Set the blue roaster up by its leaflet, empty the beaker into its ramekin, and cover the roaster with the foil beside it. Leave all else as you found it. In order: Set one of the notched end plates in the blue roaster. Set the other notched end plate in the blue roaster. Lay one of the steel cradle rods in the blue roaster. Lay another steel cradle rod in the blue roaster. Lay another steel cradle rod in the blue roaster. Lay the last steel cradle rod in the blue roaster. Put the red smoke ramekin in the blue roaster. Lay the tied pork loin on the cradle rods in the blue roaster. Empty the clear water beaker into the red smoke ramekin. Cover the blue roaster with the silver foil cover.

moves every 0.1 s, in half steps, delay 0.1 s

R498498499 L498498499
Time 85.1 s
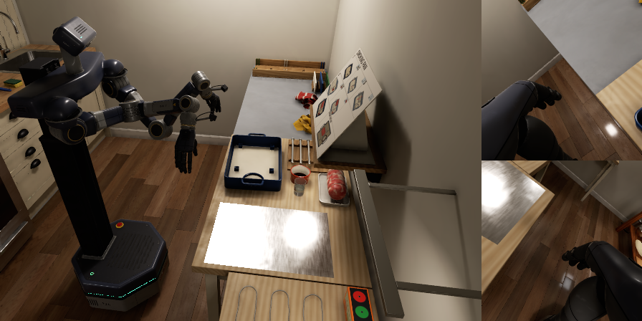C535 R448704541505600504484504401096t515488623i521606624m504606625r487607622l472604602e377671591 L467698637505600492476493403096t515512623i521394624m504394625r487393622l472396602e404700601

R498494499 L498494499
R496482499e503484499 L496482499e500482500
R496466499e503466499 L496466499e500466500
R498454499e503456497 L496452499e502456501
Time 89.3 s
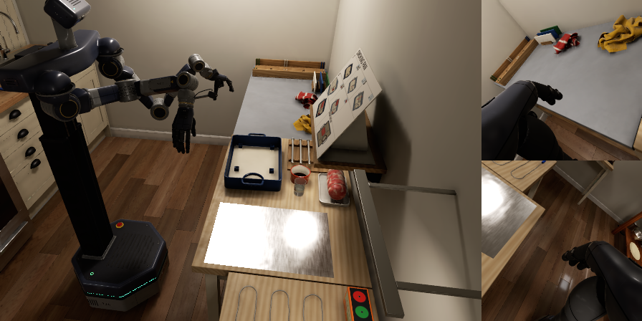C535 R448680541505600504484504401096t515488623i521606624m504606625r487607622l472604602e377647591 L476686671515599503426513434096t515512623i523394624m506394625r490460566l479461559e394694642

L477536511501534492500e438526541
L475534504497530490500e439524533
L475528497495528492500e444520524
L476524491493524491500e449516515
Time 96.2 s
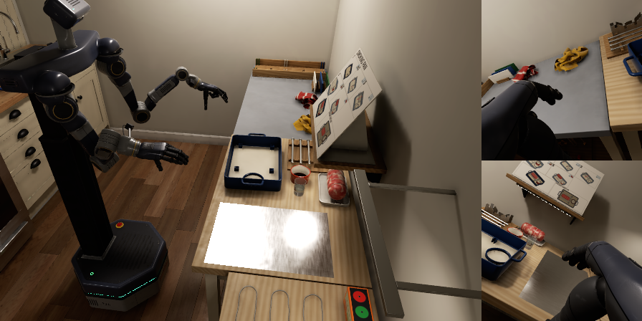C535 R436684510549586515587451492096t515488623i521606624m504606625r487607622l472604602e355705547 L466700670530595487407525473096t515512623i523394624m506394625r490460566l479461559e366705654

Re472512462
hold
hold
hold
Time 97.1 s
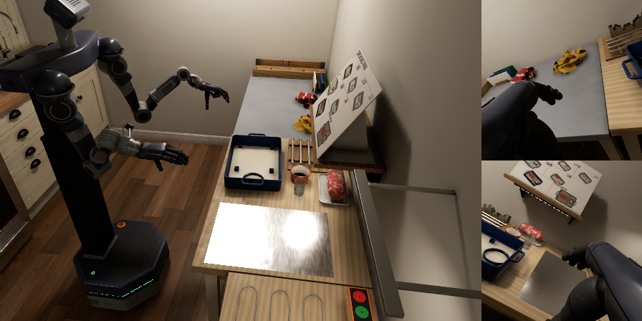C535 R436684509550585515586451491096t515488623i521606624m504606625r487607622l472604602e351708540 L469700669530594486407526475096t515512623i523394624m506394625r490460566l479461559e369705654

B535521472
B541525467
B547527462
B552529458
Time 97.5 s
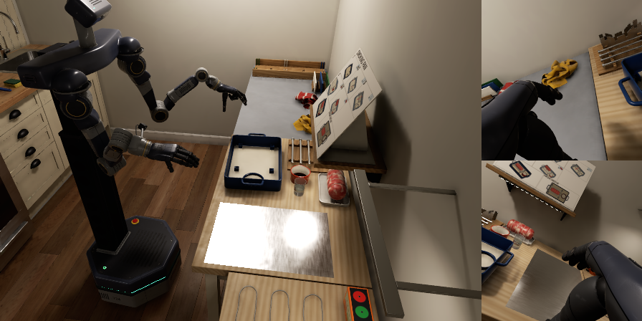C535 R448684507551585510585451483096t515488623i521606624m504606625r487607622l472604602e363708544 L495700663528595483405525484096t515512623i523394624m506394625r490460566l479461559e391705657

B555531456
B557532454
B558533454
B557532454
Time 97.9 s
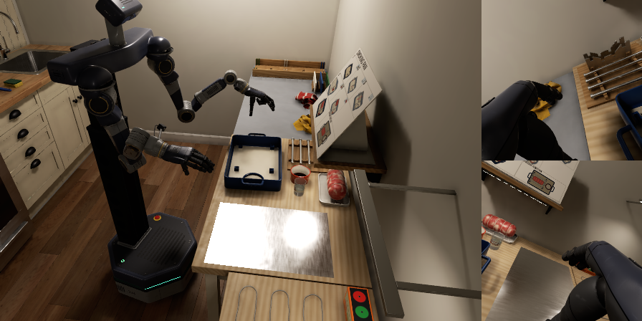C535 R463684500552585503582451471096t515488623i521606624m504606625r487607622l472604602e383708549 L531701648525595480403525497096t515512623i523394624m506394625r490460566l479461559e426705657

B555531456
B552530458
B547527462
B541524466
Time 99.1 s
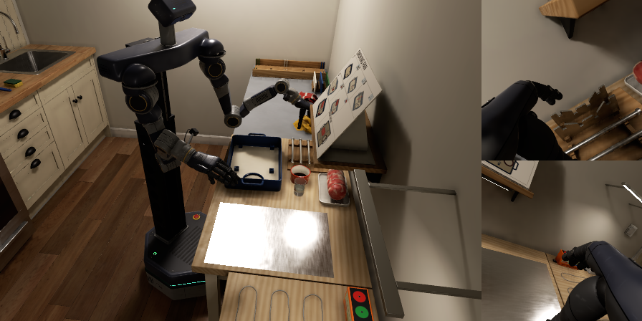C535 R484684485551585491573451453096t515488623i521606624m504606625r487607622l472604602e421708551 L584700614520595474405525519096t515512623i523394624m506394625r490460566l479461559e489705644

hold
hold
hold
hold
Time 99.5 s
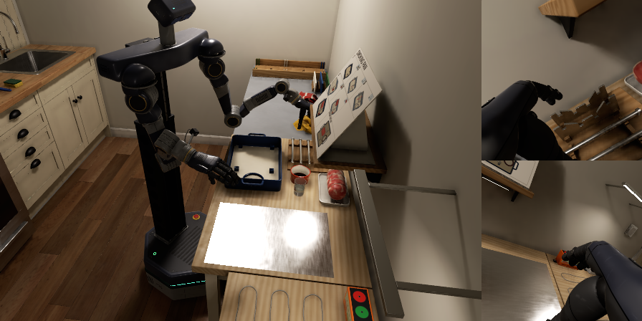C535 R485684485551585491574451453096t515488623i521606624m504606625r487607622l472604602e421708551 L585701614520595475405525519096t515512623i523394624m506394625r490460566l479461559e489705645

hold
hold
L522510498500498504500t500495501i500509501m500506500
L547524494501496509500t500488501i500515501m500512500
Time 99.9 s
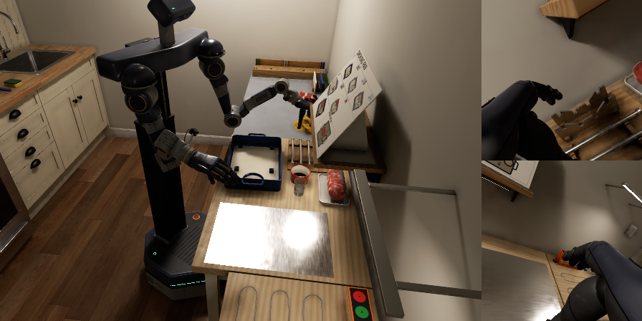C535 R484684485551585491573451453096t515488623i521606624m504606625r487607622l472604602e421708551 L585701614520595475405525519096t515512623i523395624m506394625r490460566l479461559e489705645

L569536492502494511500t500488501i500513500m500512500
L583544490503494514500t500487500i501511500m500512500
L587544490503494514500t500488500i501512500m500512500
L584542491502492511500t500488500i500512500m500512500
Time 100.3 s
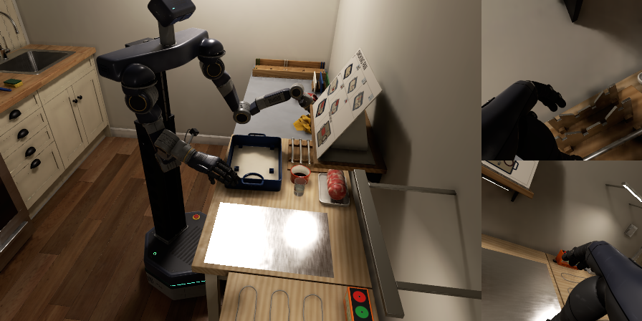C535 R485684485551585491573451453096t515488623i521606624m504606625r487607622l472604602e421708551 L602710612511597477402514515069t515496624i524413625m506410625r490460566l479461559e501700645

L569534494503494510500t500488500i500512500m500512500
L547524494502496507500t500489500i500512500m500512500
L522510498t500490500i500511500m500512500
L504502500500498500500t500491500i500505500m500511500
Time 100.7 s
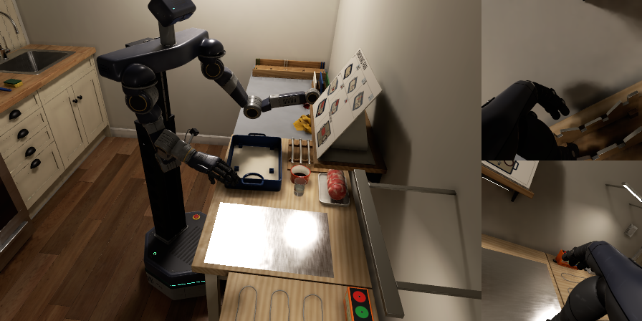C535 R485684485551585491573451453096t515488623i521606624m504606625r487607622l472604602e421708551 L615717611504598478401506512039t515481624i524430625m506426625r490460566l479461559e514691643

Lt500492500i500503500m500505500
Lt500497500m501503500
Lt500501500
Lt500495499i499504499m500504499r500500499
Lt500498500i500501500m500501500
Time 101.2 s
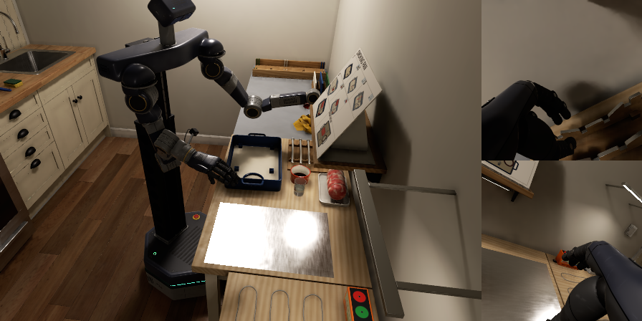C535 R484684485551585491573451453096t515488623i521606624m504606625r487607622l472604602e421708551 L615717611504598479401507511025t515474625i524434625m507434625r490460566l479461559e514690643

L496496500t500495499i500502499m500502499
Lt500501500i500498500m500499500
Lt500501500
L498498499
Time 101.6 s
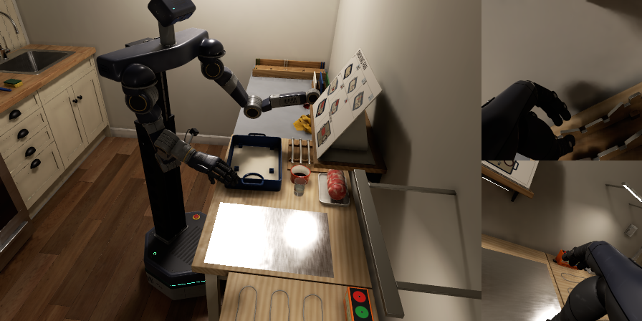C535 R484684485551585491573451453096t515488623i521606624m504606625r487607622l472604602e421708551 L615717611504598479401507511020t515471624i524435625m506436625r490460566l479461559e514691643

hold
L500506489
L503520475
L505532463
L505536459
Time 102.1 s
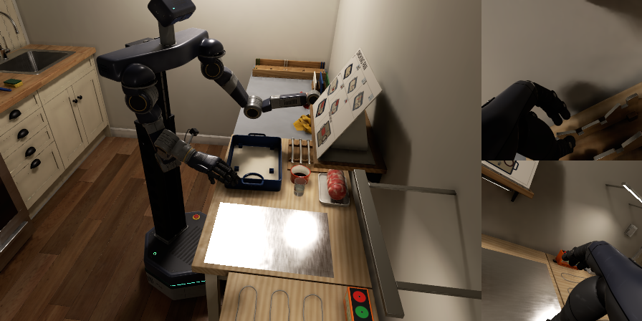C535 R484684485551585491573451453096t515488623i521606624m504606625r487607622l472604602e421708551 L616719608504598478401507511022t515472624i523434625m506435625r490460566l479461559e515690642

L502536465
L498534476
L495524485
hold
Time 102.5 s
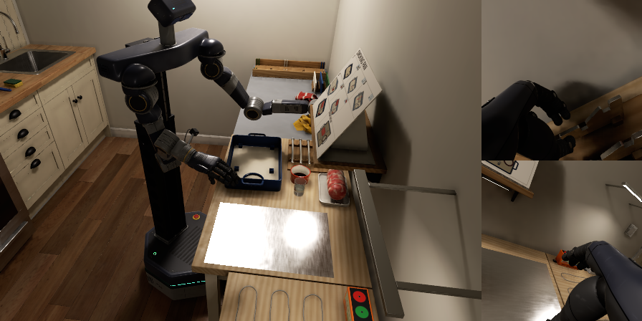C535 R485684485551585491573451453096t515488623i521606624m504606625r487607622l472604602e421708551 L617728601504598479401507511022t515472624i523434625m506435625r490460566l479461559e515691638

hold
hold
Lt500496500i500504500m500504500
hold
Lt500496500i500504500m500505500
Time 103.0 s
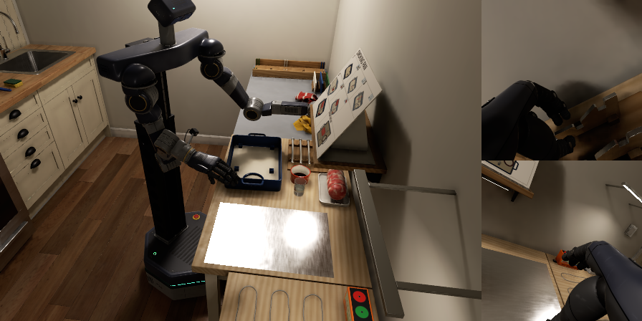C535 R484684485551585491573451453096t515488623i521606624m504606625r487607622l472604602e421708551 L617729600504598479401507511020t515471624i523435625m506436625r490460566l479461559e515691638

Lt500497500i500504500m500504500
Lt500497500i500504500m500505500
Lt500497500i500504500m500505500
Lt500497500i500504500m500505500
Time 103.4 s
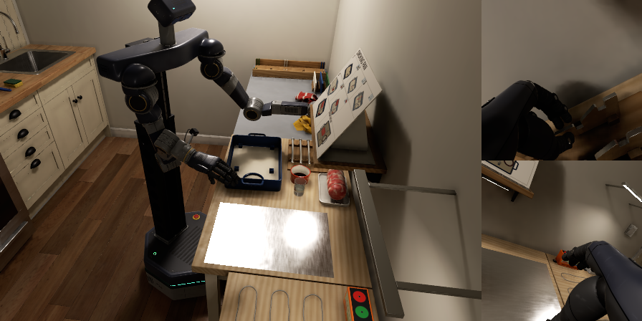C535 R485684485551585491573451453096t515488623i521606624m504606625r487607622l472604602e421708551 L617729600504598479401507511010t515466624i523441625m506442625r490460566l479461559e515691638

Lt500496500i500504500m500505500
Li500504500m500504500
Lt500501500i500505500m500500499
Lt500497499i500501500m500502499
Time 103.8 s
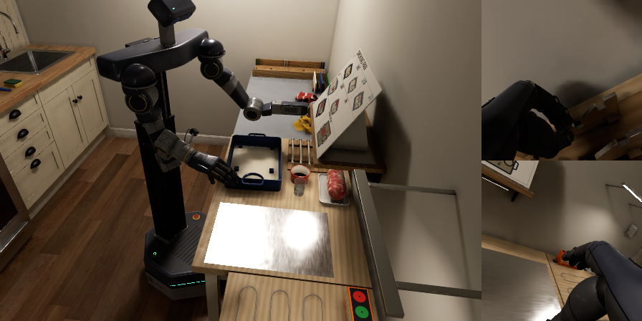C535 R484684485551585491573451453096t515488623i521606624m504606625r487607622l472604602e421708551 L617729600504598479401507511003t515464625i524446625m507447626r490460566l479461559e515691638

Lt500491497i499502499m499505498r500500499l500500499
Lt501485495i499503497m499507497r500500497l500500497
Lt501485495i499505497
Lm500507497r500500497l501500497
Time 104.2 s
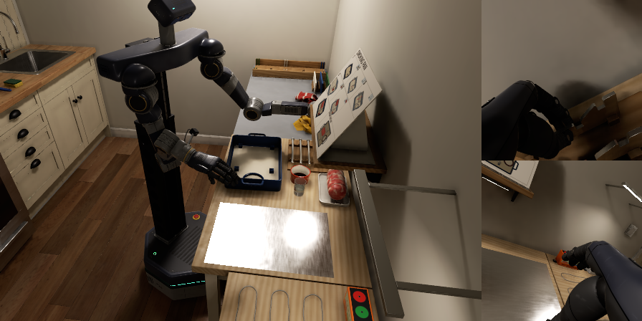C535 R485684485551585491573451453096t515488623i521606624m504606625r487607622l472604602e421708551 L617729600504598479401507511001t515463624i523447625m506447625r490460564l479461558e515691638

Lm500507496r500500497
Ll500499498
Lr500500497l500500498
hold
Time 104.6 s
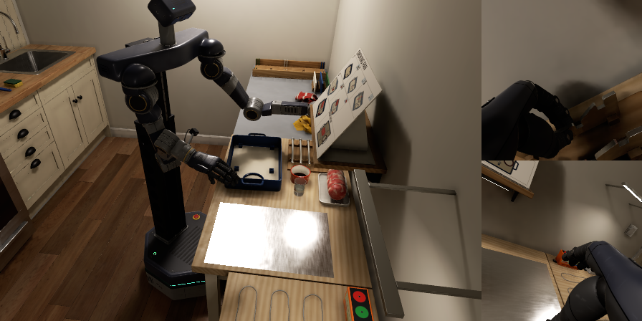C535 R485684485551585491573451453096t515488623i521606624m504606625r487607622l472604602e421708551 L617729600504598479401507511000t515463624i524447624m507447625r491460561l479460554e515691638

L497486501r500499497l500499498
L498466506
L498450527
L495446558r499499499l500499499e503494531
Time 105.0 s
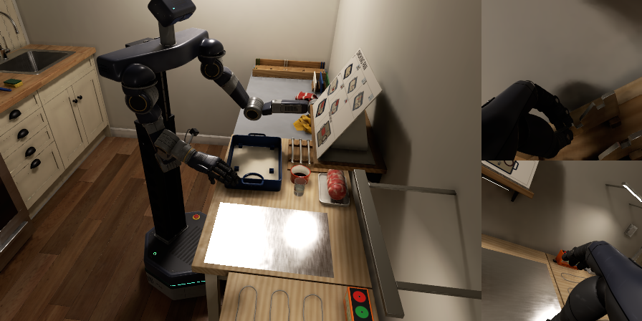C535 R485684485551585491573451453096t515488623i521606624m504606625r487607622l472604602e421708551 L617725601504598479401507511000t515462624i524447624m507447625r491459557l479459552e515691638

L479440563500502500500
L452432542500506500500
L432444511500516500500m498508496r500499499
L422470481501528503500
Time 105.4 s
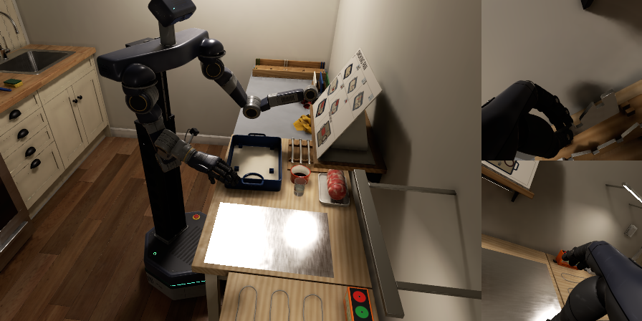C535 R485684485551585491573451453096t515488623i521606624m504606625r487607622l472604602e421708551 L610712612504598478401507515000t515462624i524447624m507447625r490458557l478458551e513692645

L418492463501536503500
L417500459501540503500
L417500459501540503500
L417498459501538503500
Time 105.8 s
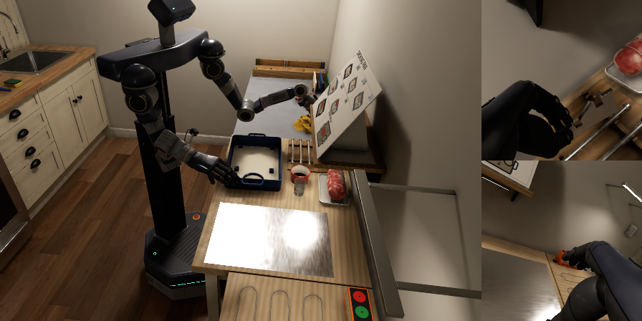C535 R485684485551585491573451453096t515488623i521606624m504606625r487607622l472604602e421708551 L593710605497598480409506540000t515463624i524447624m505448625r490458556l478458551e506697646

L417500459499538502500
L419500459499540502500
L419500459502540501500
L419498459502538501500e480508501
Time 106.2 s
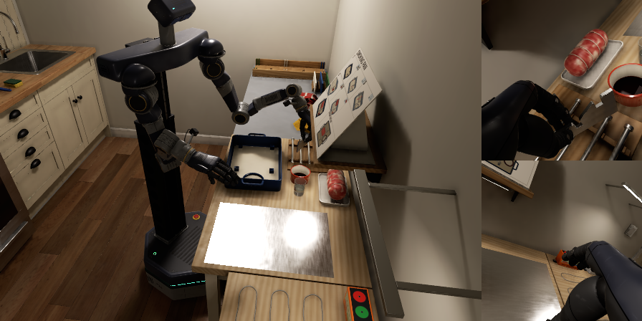C535 R484684485551585491573451453096t515488623i521606624m504606625r487607622l472604602e421708551 L575710596491598482424505565000t515463624i524447624m505448625r490458556l478458551e499701645

L419498459501538503500
L418500461501538503500
L418500461499538502500
L419498459499538502500
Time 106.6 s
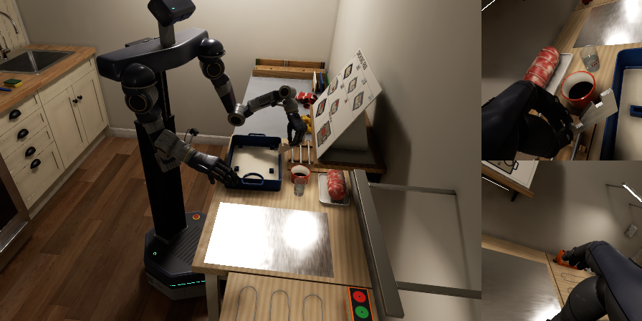C535 R484684485551585491573451453096t515488623i521606624m504606625r487607622l472604602e421708551 L557710587486598487446504584000t515463624i524447624m505448625r490458556l478458551e495703644

L419498459501538503500
L418498461501538503500
L418498461502536501500
L420500462502536501500
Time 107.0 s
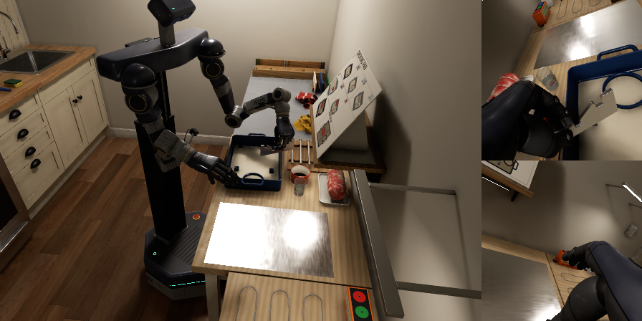C535 R484684485551585491573451453096t515488623i521606624m504606625r487607622l472604602e421708551 L539710578482598492473503596000t515463624i524447624m505448625r490458556l478458551e492704642

L420502462501538503500
L420504462501536503500
L430518470500530500500
L449538483500518500500
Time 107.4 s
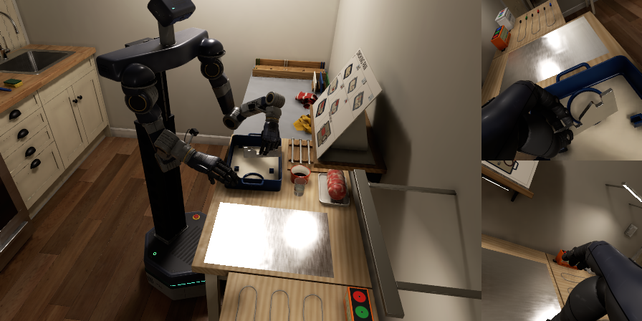C535 R484684485551585491573451453096t515488623i521606624m504606625r487607622l472604602e421708551 L522711570480598499500501600000t515463624i524447624m505448625r490458556l478458551e490705640

L469550493499508502500
L481552499
L489538502
L495516502
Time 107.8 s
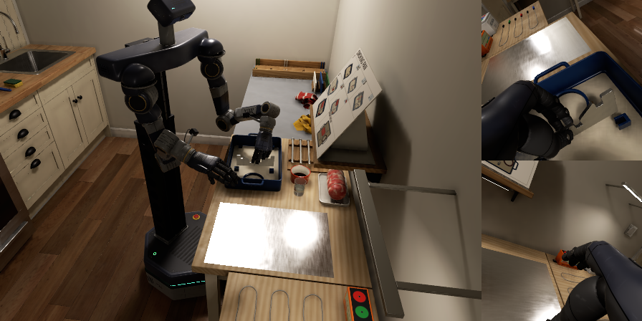C535 R484684485551585491573451453096t515488623i521606624m504606625r487607622l472604602e421708551 L515722568479598500506501600000t515463624i524447624m505448625r490458556l478458551e481708639

hold
hold
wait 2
L497500503498504499500
L497502503496506499500
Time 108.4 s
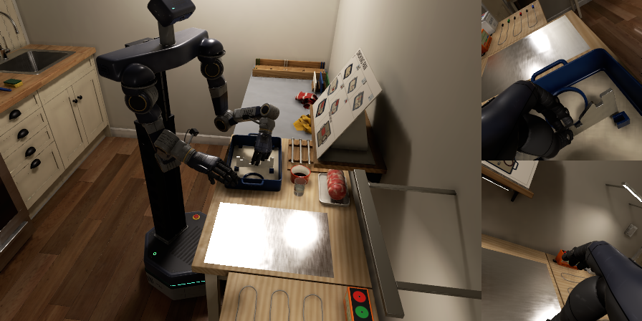C535 R484684485551585491573451453096t515488623i521606624m504606625r487607622l472604602e421708551 L515723568479598500506501600000t515463624i524447624m505448625r490458556l478458551e479708639

L496504505496508499500
L498502506496508499500
L498502506496506499500
L497502503496506499500
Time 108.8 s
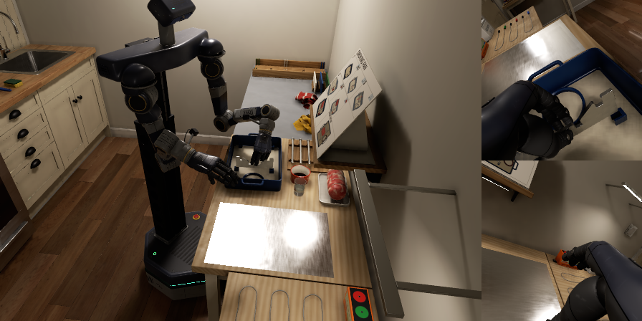C535 R484684485551585491573451453096t515488623i521606624m504606625r487607622l472604602e421708551 L515724569480598498512504599000t515463624i524447624m505448625r490458556l478458551e479708639

hold
hold
hold
L499500504498500499500t500486495m500507497r500499499
L499502504497500501500
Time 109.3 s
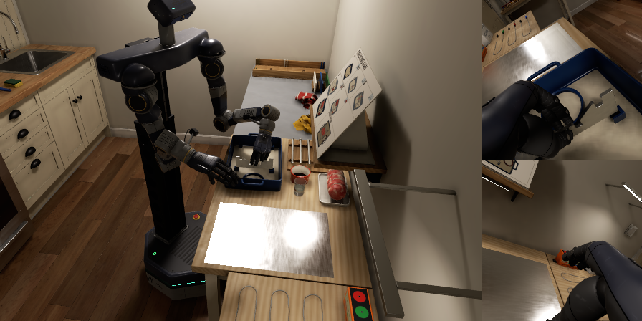C535 R484684485551585491573451453096t515488623i521606624m504606625r487607622l472604602e421708551 L515724569480598497514506599000t515463624i524447624m505448625r490458556l478458551e478708639

L497504503
L497506501
L499508502
L499506502
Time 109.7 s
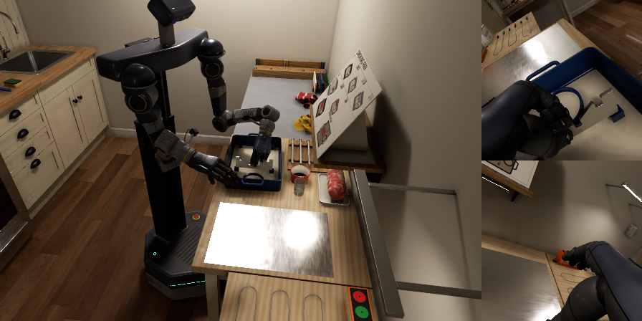C535 R484684485551585491573451453096t515488623i521606624m504606625r487607622l472604602e421708551 L515725570480598496514507599000t515462624i524447624m506448625r490457556l478458551e477709639

L497502501
L497500501
hold
hold
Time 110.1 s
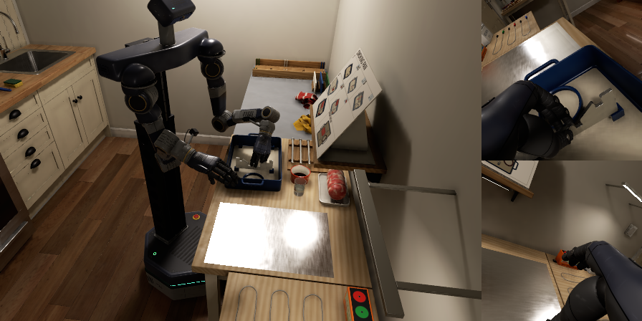C535 R484684485551585491573451453096t515488623i521606624m504606625r487607622l472604602e421708551 L515727570480598496514507599000t515462624i524447624m506448625r490457556l478458551e476709639

L500506500
L500512500
L497514501
L497512501t500490497i499504499m500505498
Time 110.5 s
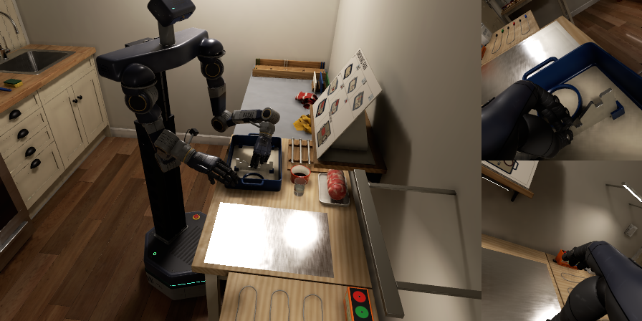C535 R484684485551585491573451453096t515488623i521606624m504606625r487607622l472604602e421708551 L515729570479598496514507599000t515462624i524447624m506448625r490457556l478458551e476709639

L499506502t500496499i500501500m500502499
L499502502t500501500i500499500m500499500
Lt500502500i500498500m500498500
Lt500503500i500497500m500497500
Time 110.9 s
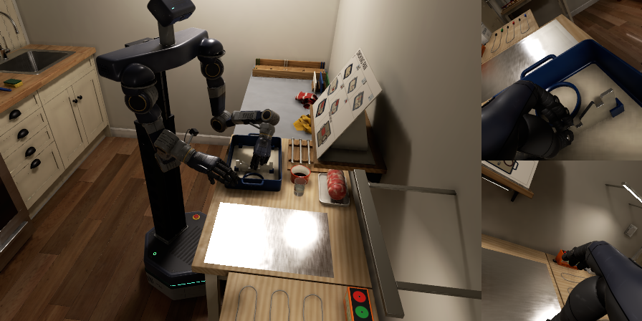C535 R484684485551585491573451453096t515488623i521606624m504606625r487607622l472604602e421708551 L515730570480598496514507599003t515464624i524445625m506447626r490457556l478458551e475709639

Lt500504500i500496500m500496500
Lt500504500i500495500m500492500r500502504l501502502
Lt500502500i500496500l501503503
Li500497501r500502507l500502505
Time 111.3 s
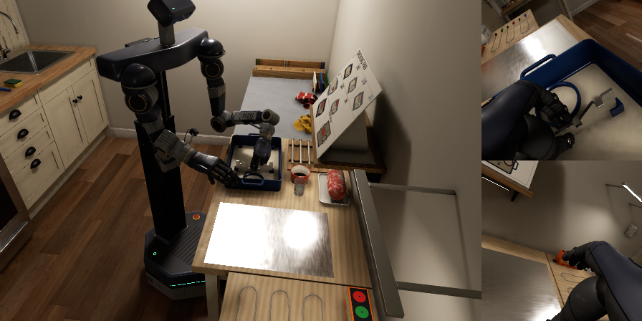C535 R484684485551585491573451453096t515488623i521606624m504606625r487607622l472604602e421708551 L515730570480598496514507599013t515468624i524440625m506440626r490458558l479460552e475709639

hold
Li500499500r500500504l500501503
Lr500500502l500500502
Lr500500502l501500502
Lr500500502
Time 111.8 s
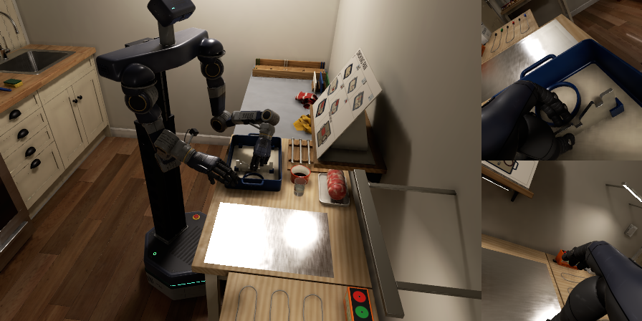C535 R484684485551585491573451453096t515488623i521606624m504606625r487607622l472604602e421708551 L515730570480598496514507599016t515469624i524438625m506438626r490460564l478461558e475709639

Ll500500501
L497494501
L497470501
L502442501t500503500i500497500m500497499e537494510
L512424507500494500500e552490511
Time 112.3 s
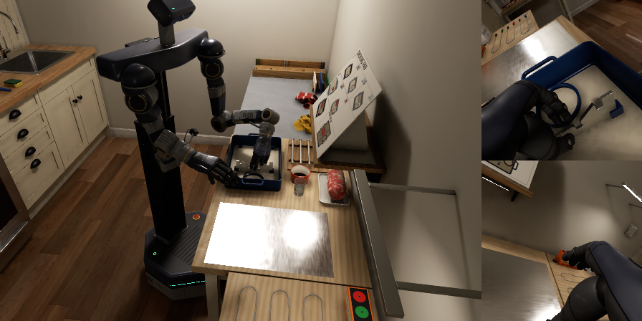C535 R484684485551585491573451453096t515488623i521606624m504606625r487607622l472604602e421708551 L515727570480598496514507599016t515469624i524438625m506438626r490460566l478461559e476709639

L526422516500486500500m500498500
L546450526500474500500
L563484532499466502500
L570502537499464502500
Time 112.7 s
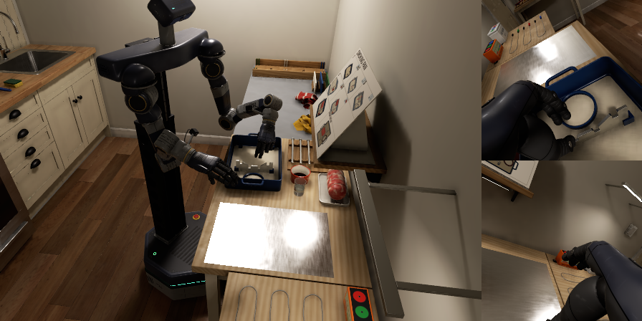C535 R484684485551585491573451453096t515488623i521606624m504606625r487607622l472604602e421708551 L521713573481598494503507600022t515471624i524435625m506435625r490460566l478461559e485707641

L571504537500462500500
L572504535501462498500
L572504535500462500500
L570502537500462500500
